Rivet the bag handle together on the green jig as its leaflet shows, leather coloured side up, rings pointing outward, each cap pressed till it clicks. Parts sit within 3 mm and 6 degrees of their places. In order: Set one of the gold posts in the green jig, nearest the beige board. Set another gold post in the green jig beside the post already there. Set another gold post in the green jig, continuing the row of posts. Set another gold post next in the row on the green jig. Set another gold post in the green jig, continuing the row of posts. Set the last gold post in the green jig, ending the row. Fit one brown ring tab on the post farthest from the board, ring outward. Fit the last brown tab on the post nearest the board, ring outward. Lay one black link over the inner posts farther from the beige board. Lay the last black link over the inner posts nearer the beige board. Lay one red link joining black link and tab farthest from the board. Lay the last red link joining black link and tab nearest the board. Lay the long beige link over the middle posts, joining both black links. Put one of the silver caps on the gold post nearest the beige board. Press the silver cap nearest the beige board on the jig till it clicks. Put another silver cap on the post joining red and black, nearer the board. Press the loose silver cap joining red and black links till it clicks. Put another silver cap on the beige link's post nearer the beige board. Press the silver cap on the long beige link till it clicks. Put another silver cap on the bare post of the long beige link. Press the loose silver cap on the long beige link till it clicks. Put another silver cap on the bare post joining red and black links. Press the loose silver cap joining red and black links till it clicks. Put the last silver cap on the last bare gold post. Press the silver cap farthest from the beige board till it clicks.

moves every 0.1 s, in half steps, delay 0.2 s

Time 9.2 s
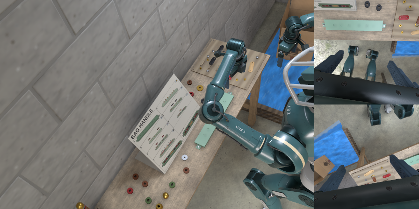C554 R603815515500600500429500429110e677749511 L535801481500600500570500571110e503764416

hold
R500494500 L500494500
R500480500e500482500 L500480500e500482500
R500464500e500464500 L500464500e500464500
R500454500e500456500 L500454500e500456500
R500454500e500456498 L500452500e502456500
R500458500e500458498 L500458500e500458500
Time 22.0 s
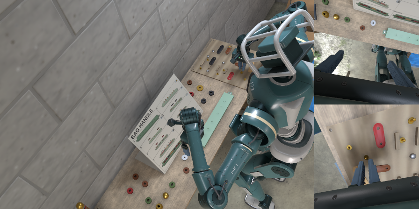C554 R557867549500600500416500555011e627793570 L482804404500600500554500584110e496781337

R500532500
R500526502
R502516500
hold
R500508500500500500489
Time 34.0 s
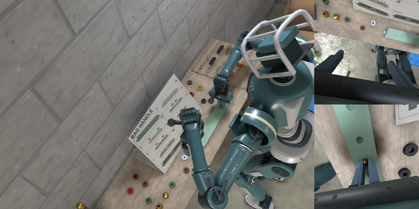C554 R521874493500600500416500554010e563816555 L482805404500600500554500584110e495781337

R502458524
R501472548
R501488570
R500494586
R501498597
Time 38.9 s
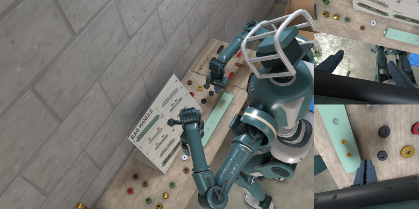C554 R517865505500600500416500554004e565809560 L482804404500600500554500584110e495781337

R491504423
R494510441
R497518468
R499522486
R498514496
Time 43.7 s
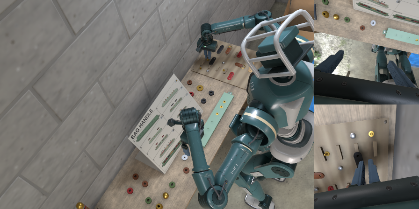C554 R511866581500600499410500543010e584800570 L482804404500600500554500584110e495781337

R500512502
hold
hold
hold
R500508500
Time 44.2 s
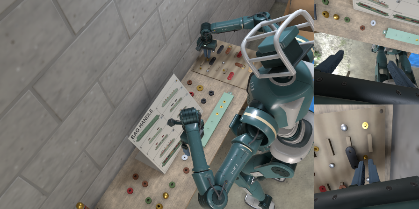C554 R511869584500600500410500543010e584801570 L482804404500600500554500584110e495781337

R502518500
R502526498
R500526498
R500522500
R500512500
R500504500
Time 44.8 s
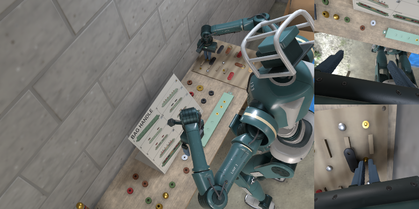C554 R511874584500600500410500543010e583803569 L482804404500600500554500584110e495781337

R500504500500500500490
hold
hold
hold
hold
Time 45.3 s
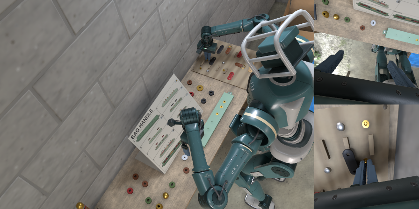C554 R511875584500600500410500543004e583803569 L482804404500600500554500584110e495781337

hold
R500492500
R500476500
R501456494
R500448482
R498462458
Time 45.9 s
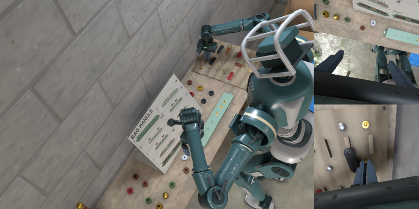C554 R511872584500600500410500543004e583802570 L482805404500600500554500584110e495781337

R499482432500502498500
R499496411500504498500
R498500397
R499500391498504500500
R496500393498504500500
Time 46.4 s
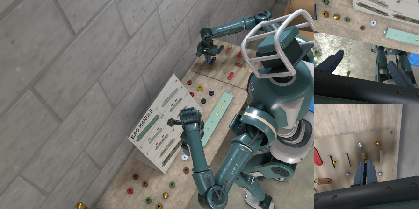C554 R510865567500600501410500545004e585800571 L482804404500600500554500584110e495781337

R497500391500504500500e469506489
R496502393500504500500e463506486
R496500393498504500500
R496500395498504498500
R498500393500504498500
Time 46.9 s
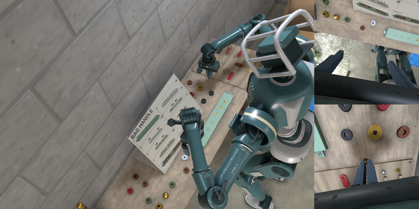C554 R509865534500600500412500548004e576803567 L482805404500600500554500584110e495781337

R499502391500504500500
R496502393500504500500
R496500393498504500500
R496500393498504500500
R496500395500504500500
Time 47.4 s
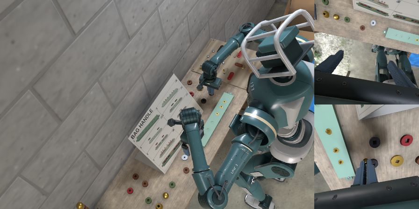C554 R508865505500600500414500551004e561808558 L482804404500600500554500584110e495781337

R496500393500504500500
R496500397
R496504413
R499510432
R500518460
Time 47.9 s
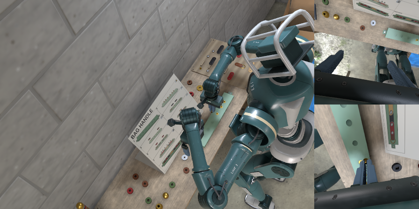C554 R507865479500600500416500554004e548811544 L482804404500600500554500584110e495781337

R500522484
R500516496
hold
R500500500500502500500
hold
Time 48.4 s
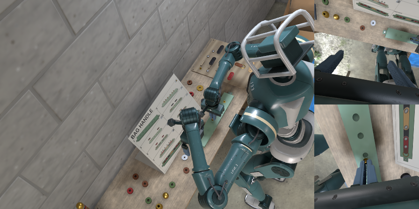C554 R507869471500600500416500554004e544814537 L482804404500600500554500584110e495781337

hold
R496508496
R493516491
R495518491
R496516496
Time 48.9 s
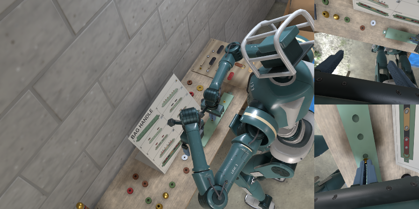C554 R506871470500600500416500554004e543815536 L482804404500600500554500584110e495781337

R498512498
R500510498
R500508500
R500508500
hold
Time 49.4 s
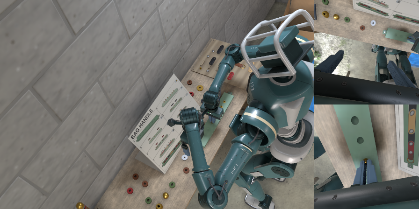C554 R506874470500600500416500554004e544816535 L482804404500600500554500584110e495781337

hold
hold
R500506500500500500510
R500506500500500500506
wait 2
R498500502
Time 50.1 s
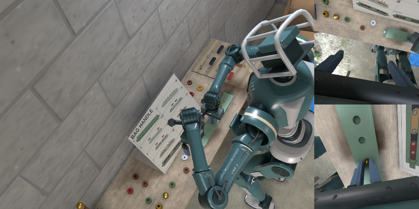C554 R506874470500600500416500554010e543816534 L482804404500600500554500584110e496781337

R498490502
R497472506
R499456510
R497456530
R497474556
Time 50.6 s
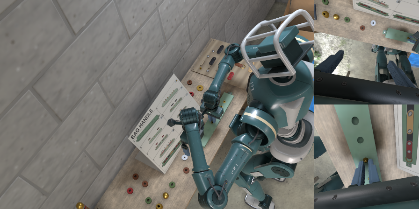C554 R505871470500600500416500554010e543815535 L482805404500600500554500584110e495781337

R494490578
R493496594
R492500602
R490500604
R490500605
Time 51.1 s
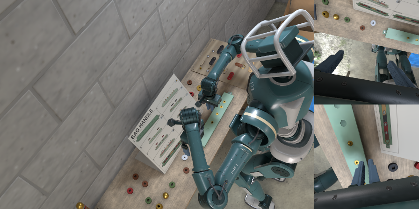C554 R504865489500600500416500554010e552809550 L482804404500600500554500584110e495781337

R492500604
R492500604
R492500604
R490500604
R490500605
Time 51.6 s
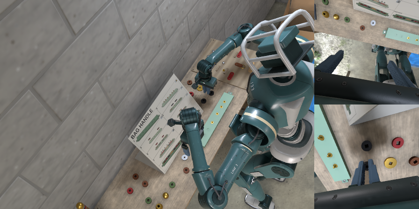C554 R502865515500600500416500554010e563806560 L482804404500600500554500584110e496781337

R492500606500500502500
R492500604
R492498604
R490500602
R491502594
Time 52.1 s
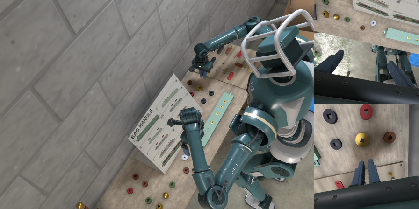C554 R500865544500600500416500554010e572802566 L482804404500600500554500584110e495781337

R492506578
R495514556
R497522528
R499520508
hold
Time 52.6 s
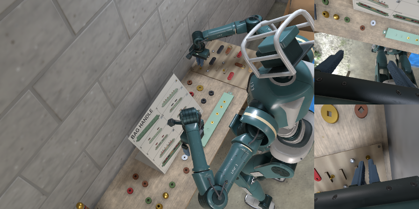C554 R498867568500600499416501554010e573802566 L482804404500600500554500584110e495781337

hold
hold
hold
R500508498
R498518496
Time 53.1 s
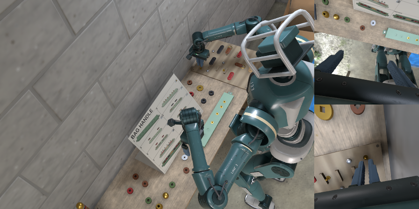C554 R498869568500600500416500554010e573802566 L482804404500600500554500584110e495781337

R498526496
R498528498
R500520500
R500512500
hold
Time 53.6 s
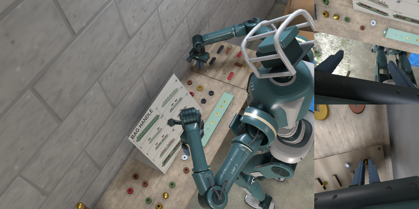C554 R498875567500600500416500554010e572805565 L482804404500600500554500584110e495781337

R500502500
R500502500500500500490
hold
hold
hold
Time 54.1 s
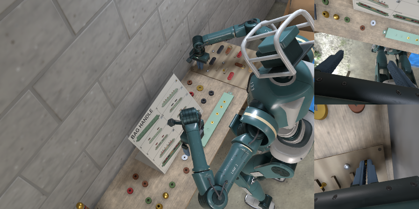C554 R498875567500600500416500554004e572805565 L482804404500600500554500584110e495781337

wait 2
R500490500
R502474498
R508456497
R519450492
R540462478
R564480466
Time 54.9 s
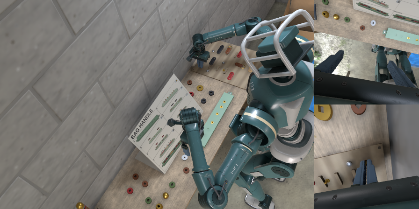C554 R499868567500600500416500554004e575801567 L482804404500600500554500584110e495781337

R583492456
R592496447
R585498434
R572500421
R545502408
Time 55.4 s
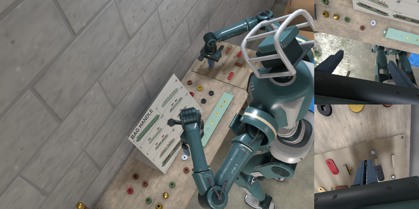C554 R519864555499600500416499554004e593800572 L482804404500600500554500584110e495781337

R520500397
R492502393
R476502395
R466502396
R464502400
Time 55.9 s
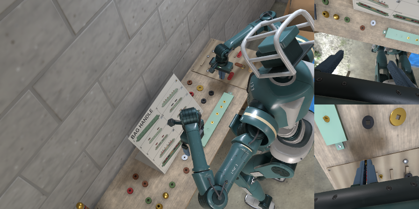C554 R526864532500600500416500554004e590803571 L482804404500600500554500584110e495781337

R462502398
R462500398
R462502398
R464502398
R464500398
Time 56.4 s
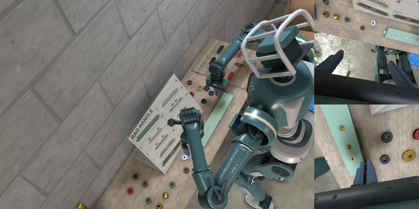C554 R515864501500600500416500554004e561811556 L482804404500600500554500584110e495781337

R462500400500500500500
R462502400
R464502400
R468504414
R474510433
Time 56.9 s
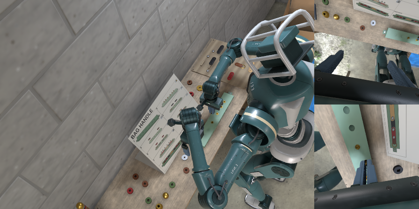C554 R505865476500600500416500554004e545813539 L482804404500600500554500584110e495781337

R486518460
R494522483
R498516498
hold
hold
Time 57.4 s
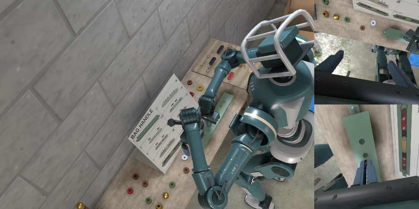C554 R499869460500600500416499555004e538815525 L482804404500600500554500584110e495781337

hold
R497508494500500498500
R493516489
R495518491
R496516496
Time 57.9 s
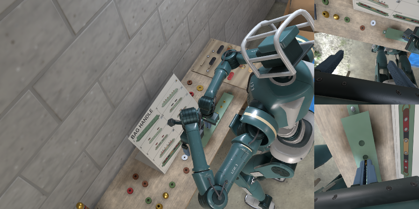C554 R499871459500600500416500554004e537815524 L482804404500600500554500584110e495781337

R498512498
R500510500
R500508500
R500508500
hold
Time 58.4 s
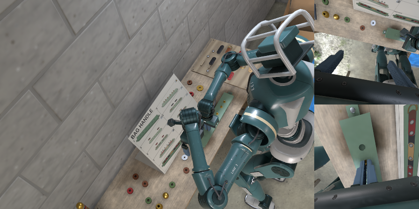C554 R498874459500600500416500554004e537817523 L482804404500600500554500584110e495781337

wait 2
R500506500500500500510
R500506500500500500506
hold
R498506502
R498500502
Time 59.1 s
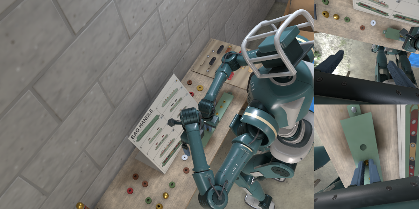C554 R499874458500600500416500554010e537817523 L482804404500600500554500584110e496781337

R498488502
R499470506
R505454513
R513458533
R520474560
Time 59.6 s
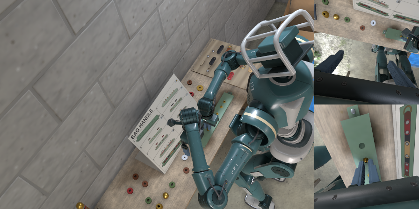C554 R499868460500600500416500554010e537814525 L482804404500600500554500584110e495781337

R528490583
R533498598
R534500604
R534500604
R536500604
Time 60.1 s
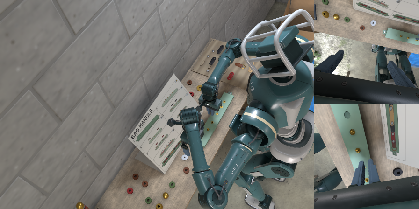C554 R505865480500600500416500554010e545812540 L482804404500600500554500584110e495781337

R536502604
R534502602
R534500604
R534500604500500500500
R536500604
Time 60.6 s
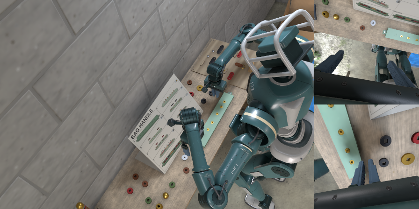C554 R516865511500600500416500554010e570807563 L482804404500600500554500584110e496781337

R534500604
R534500604
R534502602
R536500604
R533502598
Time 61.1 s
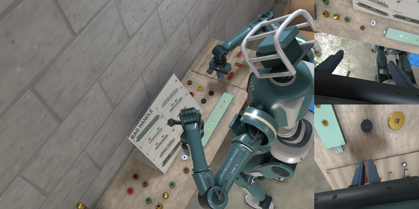C554 R526865539500600500416500554010e594801572 L482804404500600500554500584110e496781337

R526506583
R518512558
R509520531
R503520510
hold
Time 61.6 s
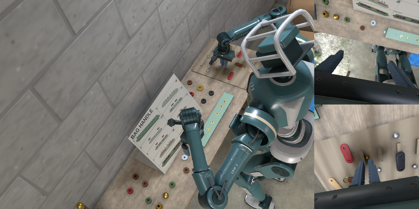C554 R533867558501600500416501554010e605799573 L482804404500600500554500584110e496781337

R500504500
hold
R500500500
R500504500
R498514500
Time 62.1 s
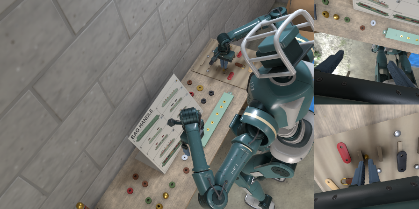C554 R533869559501600500416501554010e605799573 L482804404500600500554500584110e495781337

R498522500
R498520500500500502500
R500512500
R500506500
hold
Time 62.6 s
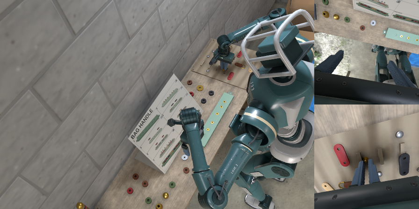C554 R532873559500600500416500554010e605801572 L482804404500600500554500584110e495781337

hold
R500498500500500500490
hold
R500500500
hold
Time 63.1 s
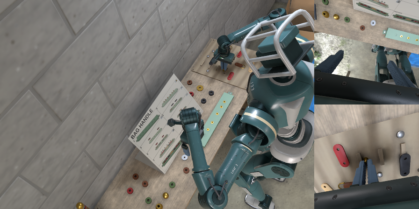C554 R532873559500600500416500554005e604801572 L482804404500600500554500584110e495781337

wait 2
R500488500
R500476498
R497464490
R492460477
R482472454
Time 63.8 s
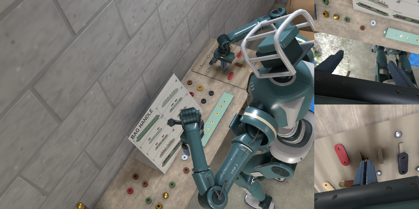C554 R532870558500600500416500554004e605800573 L482804404500600500554500584110e495781337

R477488429
R470498413
R467500406e433516489
R467500404e425514485
R467500404
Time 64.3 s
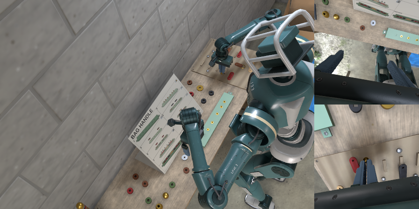C554 R526865541500600500416500554004e592802571 L482804404500600500554500584110e495781337

R467500404
R467500404
R467500402
R467502404
R467500404
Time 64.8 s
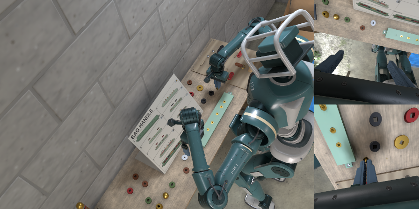C554 R518865517500600500416500554004e575806566 L482804404500600500554500584110e495781337

R467500404
R467500404500498500500
R465500404
R465500404
R467500404500500500500
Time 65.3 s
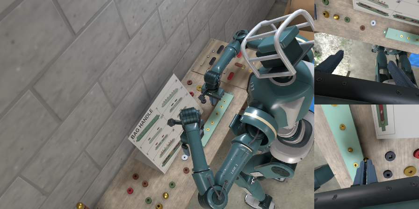C554 R508865491500600500416500554004e554811551 L482804404500600500554500584110e495781337

R467500404
R467500404
R470500415
R475502427
R483508452
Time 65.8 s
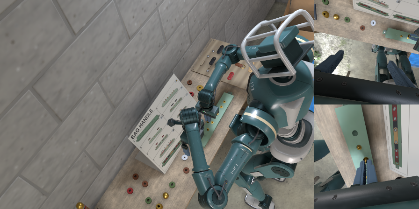C554 R498865462500600501416500554004e536812524 L482804404500600500554500584110e495781337

R490514475
R497510492
R500504498
hold
hold
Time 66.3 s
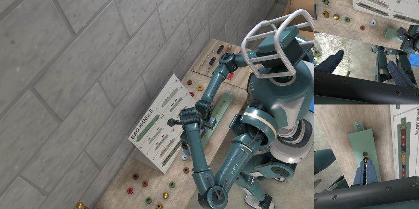C554 R495867453500600501416499554004e534812517 L482804404500600500554500584110e495781337

R496508496
R493518491
R495520491
R498516496
R498512498
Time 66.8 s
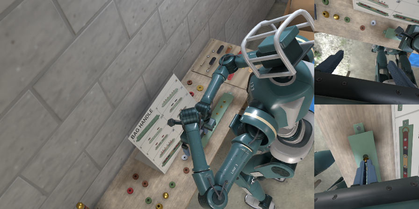C554 R494870452500600500416500554004e533813515 L482805404500600500554500584110e495781337

R498510500
R500508500
R500508500
hold
hold
hold
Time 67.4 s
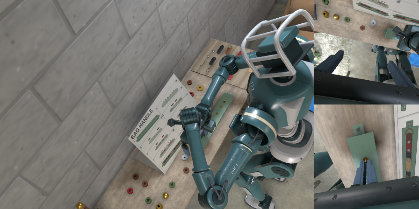C554 R494872451499600500416499554004e534814515 L482804404500600500554500584110e495781337

R500508500500502498510
R500508500500502498506
R500506500500500500500
hold
R500492502500500500524
R500482500
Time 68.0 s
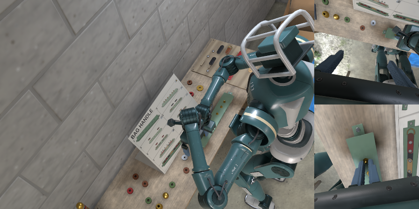C554 R494873451500600500416500554010e534815515 L482804404500600500554500584110e495781337

R503472506
R510462517500498500500
R519466536500492500500
R530482559500484500500e522500562
R541494578500476500500
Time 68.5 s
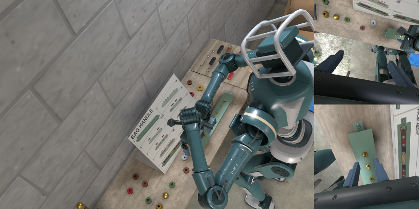C554 R496865455500600500415500552034e534812520 L482804404500600500554500584110e495781337

R548498589500468500500
R549500593500460500500
R551502595500458498500
R551502593500460498500
R549500593502460500500
